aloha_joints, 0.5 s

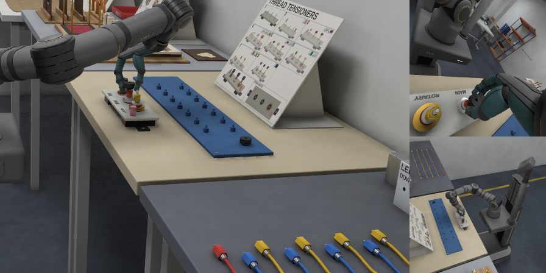R joints 56 78 103 83 -40 107 -89, 427 2 69, 0 1 -100, -64 77 1, 26, tips 13 20 105, 20 58 105, 5 59 105. Torso joints 439. Base. Camera 35 -1536 470, 34 89 -31, 94 -33 8
[0.983, 1.360, 1.804, 1.454, -0.704, 1.873, -1.554, 0.32, 0.013, 0.020, 0.105, 0.020, 0.058, 0.105, 0.005, 0.059, 0.105, 0.439, 0.000, 0.000, 0.000]

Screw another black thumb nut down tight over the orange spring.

[0.842, 1.087, 1.498, 1.336, -0.535, 1.982, -2.094, 0.06, 0.013, 0.024, 0.105, 0.020, 0.052, 0.105, 0.005, 0.052, 0.105, 0.439, 0.000, 0.000, 0.000]
